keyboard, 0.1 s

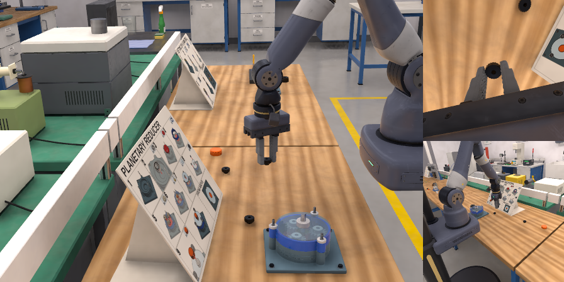R 130 521 1218, 1 100 1, -92 1 -40, 25. Base. Camera 655, -1 36 93, 100 3 0

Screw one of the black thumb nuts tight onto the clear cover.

> a1 s24 q8 x11
